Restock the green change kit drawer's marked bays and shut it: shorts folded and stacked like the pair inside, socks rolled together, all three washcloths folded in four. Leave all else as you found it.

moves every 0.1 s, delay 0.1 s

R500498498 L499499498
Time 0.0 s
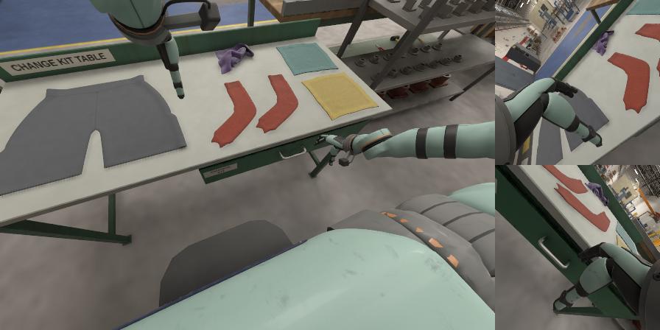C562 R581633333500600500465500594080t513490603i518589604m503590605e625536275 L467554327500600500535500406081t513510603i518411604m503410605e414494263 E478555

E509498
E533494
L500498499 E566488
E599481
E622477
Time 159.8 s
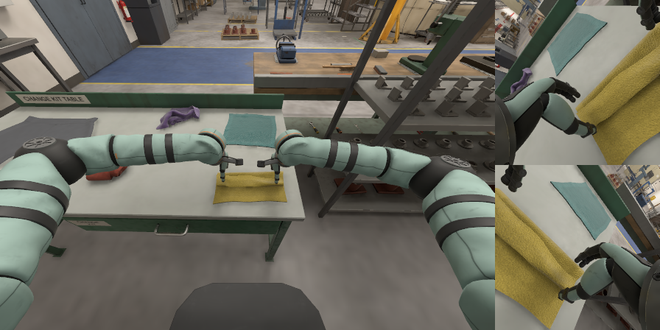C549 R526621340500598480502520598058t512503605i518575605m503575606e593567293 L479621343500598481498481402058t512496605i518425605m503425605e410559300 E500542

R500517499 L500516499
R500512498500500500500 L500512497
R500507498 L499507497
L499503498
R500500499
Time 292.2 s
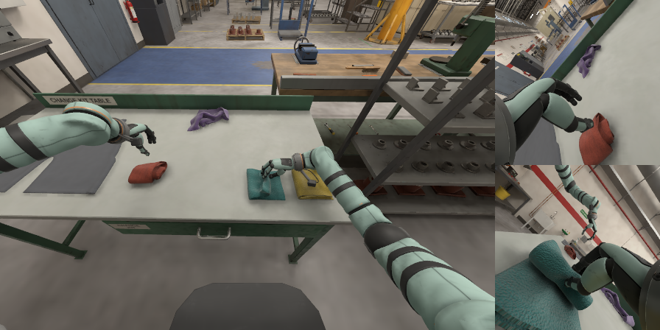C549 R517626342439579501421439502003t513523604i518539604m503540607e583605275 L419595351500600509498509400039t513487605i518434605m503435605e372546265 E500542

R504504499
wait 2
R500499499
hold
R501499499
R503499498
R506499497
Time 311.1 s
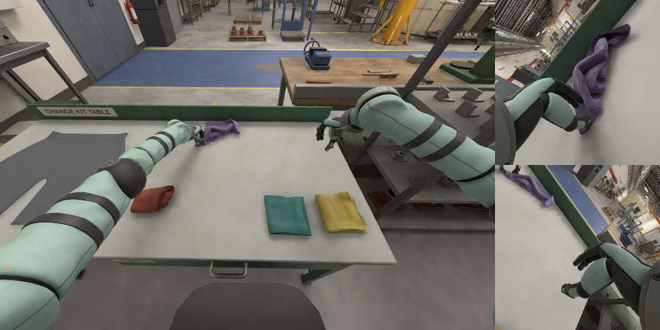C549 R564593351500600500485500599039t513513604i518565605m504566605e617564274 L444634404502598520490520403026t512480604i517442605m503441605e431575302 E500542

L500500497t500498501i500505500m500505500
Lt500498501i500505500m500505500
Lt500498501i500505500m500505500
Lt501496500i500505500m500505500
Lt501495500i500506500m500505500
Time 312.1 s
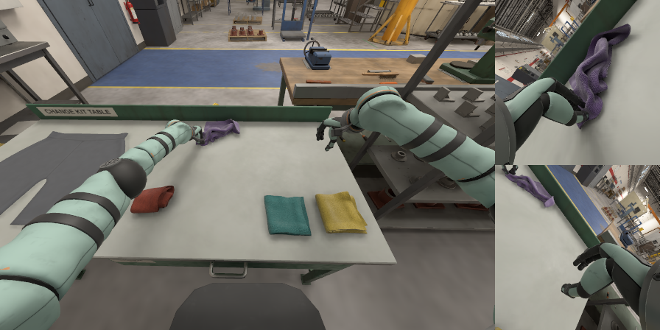C549 R564593351500600500485500599039t513513604i518565605m504566605e617564274 L445634404502598520490521403004t513472605i518453607m503456606e431575302 E500542

Lt501490497i499510497m500504498
Lt503474489i497520491m501509494
Lt505462478i496529484m502514491
Lt506459474i495530481m502514491
Lt506459475i494529482
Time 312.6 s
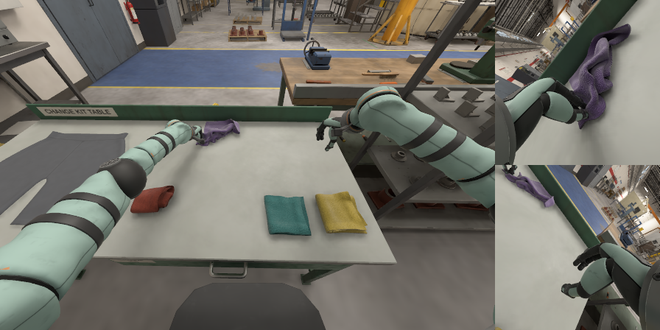C549 R564593351500600500485500599039t513513604i518565605m504566605e617564274 L445634404502598521490521403000t513470605i519457606m503460605e431575302 E500542

hold
L499501497
hold
L500502496
Lm501509495
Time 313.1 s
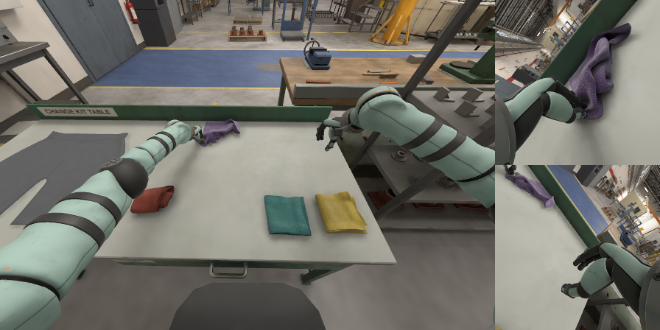C549 R564593351500600500485500599039t513513604i518565605m504566605e617564274 L444634404502598520490521403000t511465604i519457606m504465603e432575302 E500542

Lt507465477
hold
L500500497m501509494
hold
L499501496
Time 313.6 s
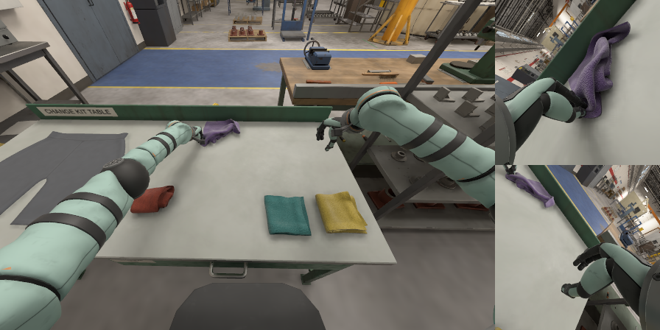C549 R564593351500600500485500599039t513513604i518565605m504566605e617564274 L445634404502598521490521403000t511464604i519458606m504465603e432575302 E500542

hold
hold
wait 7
L499497495
L500494492
L500488488499499500500e469493496
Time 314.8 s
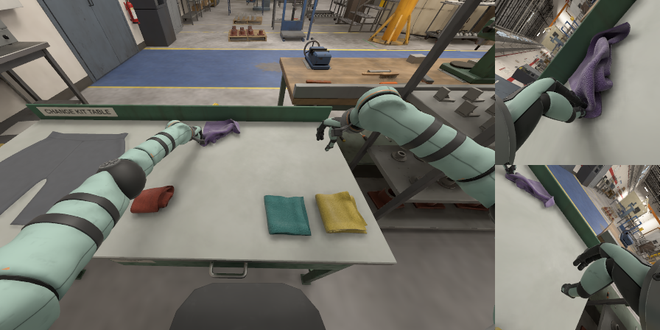C549 R564593351500600500485500599039t513513604i518565605m504566605e616564273 L444634403502598520490520403000t511464604i519457606m504465603e430575302 E500542

L499482484498498500500
L499479482
L500479483499499500500
L500484488498499500500
L500490493
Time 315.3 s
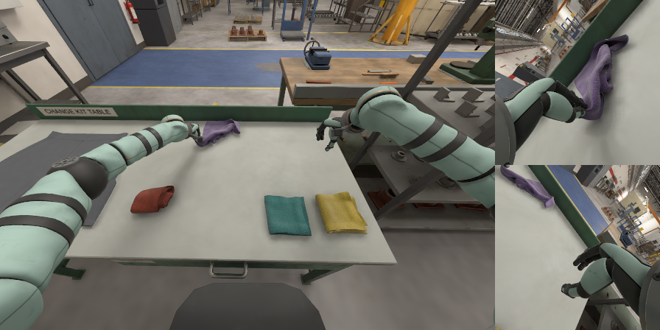C549 R564592351500600500485500599039t513513604i518565605m504566605e617564273 L445625396501598518492518402000t511464604i519458606m504465603e413570299 E500542

L500495496
hold
hold
L500498495
L500497492
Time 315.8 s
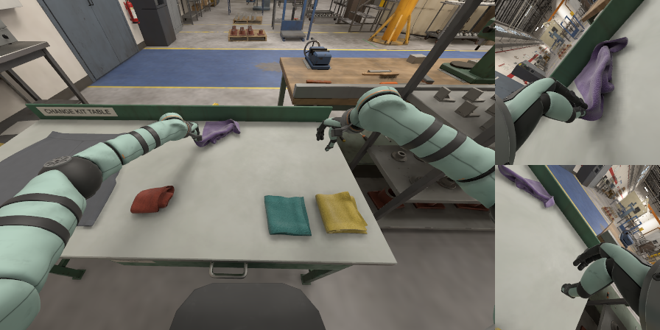C549 R564593351500600500485500599039t513513604i518565605m504566605e617564273 L444624395501598517492517402000t511464604i519458606m504465603e411569298 E500542

L500497486499499500500
L501496481498499500500
L502495477498499500500
L503496474497499499500
L502496473497500500500
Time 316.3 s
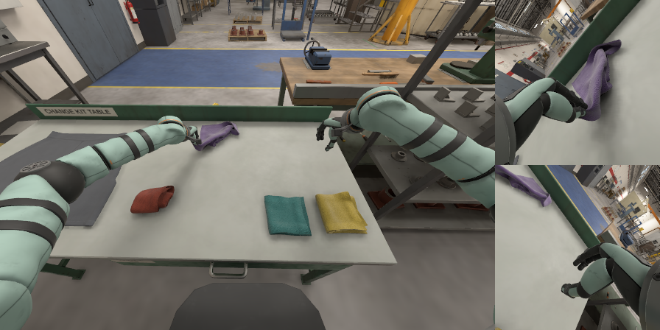C549 R564593351500600500485500599039t513513604i518565605m504566605e617564273 L445623385501599515494515401000t511464604i519458606m504465603e404568295 E500542

L502495473497500500500e486494493
L502496473497499500500e487493493
L502496473497499500500
L502496473497500500500
L503495473497500500500
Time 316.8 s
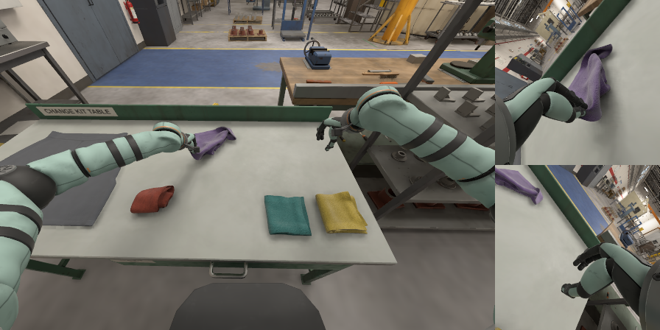C549 R564592351500600500485500599039t513513604i518565605m504566605e617564273 L446621371500599510495510401000t511464604i519458606m504465603e395566290 E500542

L503495474497499500500
L502496474497499500500
L502496474497499500500
L502496473497499500500
L502495473497500500500
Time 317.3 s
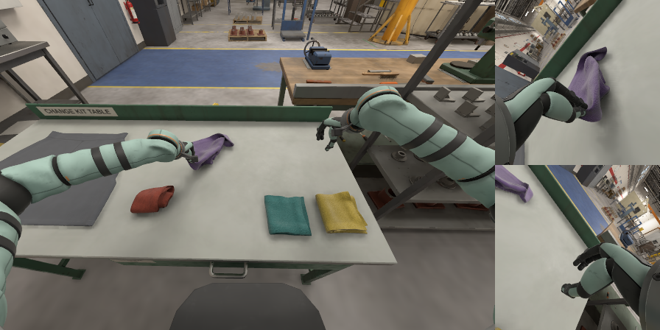C549 R564592351500600500485500599039t513513604i518565605m504566605e617564273 L447619356500600505497505400000t511464604i519458606m504465603e388563285 E500542

L502495474497500500500
L502496477497499500500
L502497480497499500500
L502497485
L501498491
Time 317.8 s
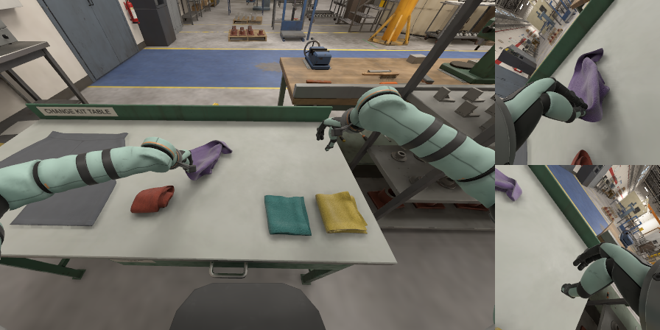C549 R564592351500600500485500599039t513513604i518565605m504566605e617564274 L448618344500600501498501400000t511464604i519458606m504465603e384561282 E500542

L500498495
hold
hold
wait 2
L501496500
L502492502
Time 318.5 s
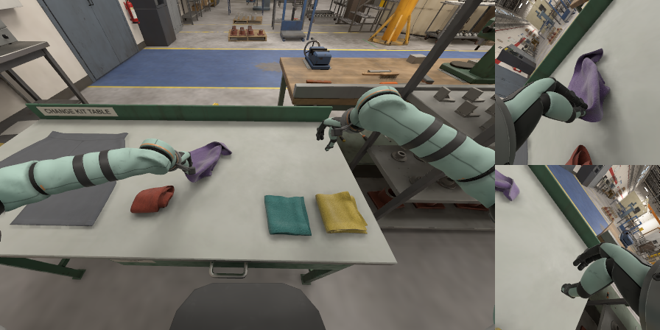C549 R564592351500600500485500599039t513513604i518565605m504566605e617564274 L448617342500600500498500400000t511464604i519458606m504465603e384561281 E500542

L504486504501500500500
L505480506502500500500
L506475508502500500500e505488507
L507472509502500500500e506486508
L507471509503500500500
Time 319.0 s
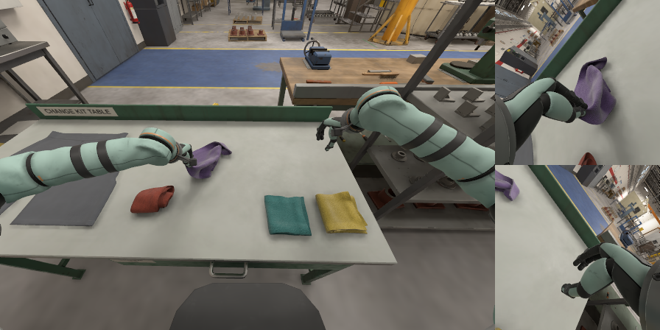C549 R564593351500600500485500599039t513513604i518565605m504566605e617564273 L450609346500600502498502400000t511464604i519458606m504465603e385557284 E500542

L507471508503500500500
L507471507502500500500
L506471507502500500500
L506471506503500500500
L506470505503500500500
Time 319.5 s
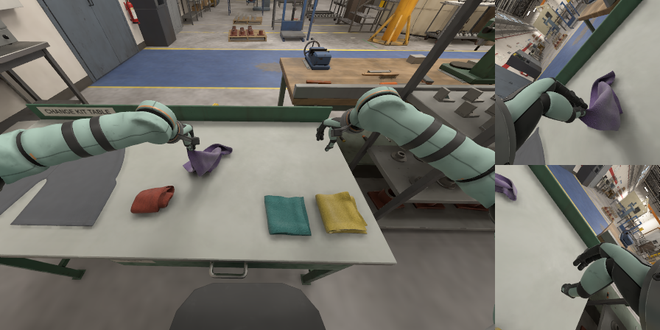C549 R564593351500600500485500599039t513513604i518565605m504566605e617564274 L454594351500600506498506400000t511464604i519458606m504465603e388550287 E500542

L506470504503500499500
L506470503504500500500
L506470503504500500500
L506470503504500500500
L506470503504500500500
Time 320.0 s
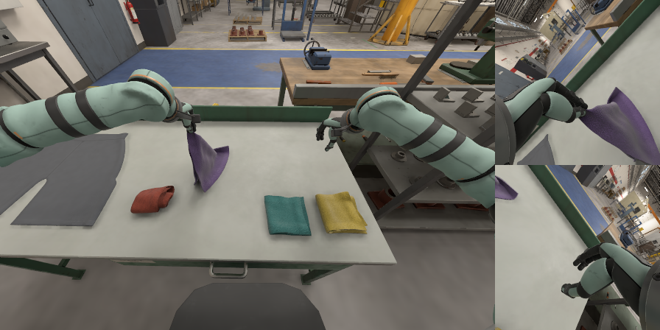C549 R564593351500600500485500599039t513513604i518565605m504566605e617564274 L458578354500599513498513401000t511464604i519458606m504465603e391544289 E500542

L505470503504500500500
L505470502504500500500
L505469501504500500500
L505469501504500500500
L505470501504500500500
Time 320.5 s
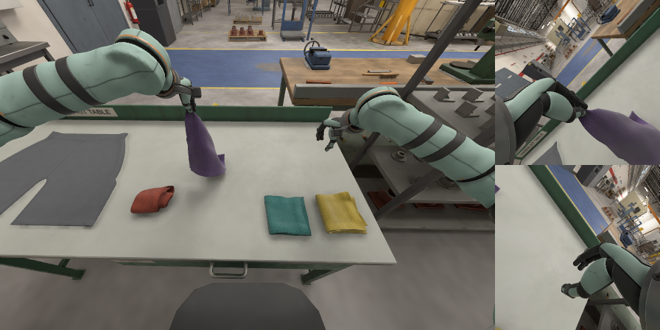C549 R564593351500600500485500599039t513513604i518565605m504566605e617564273 L461562356500598520498520402000t511464604i519458606m504465603e394537291 E500542

L504472500503500500500
L503476499503500500500
L502483499i496520486
L501490499
L500494499
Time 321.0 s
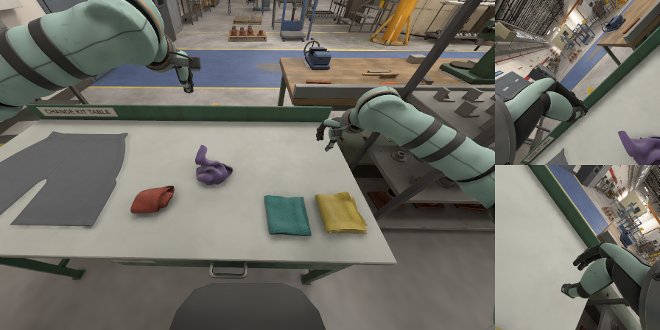C549 R564593351500600500485500599039t513513604i518565605m504566605e617564274 L463549357500597525498525403000t511464603i517465603m504464603e397531291 E500542

Lt502492497i500499500m500498500
L499499499501500500500
Lt503489496i499502499m500499500
Lt505473484i498517490m500507496
Lt503480489i498514493m500505497
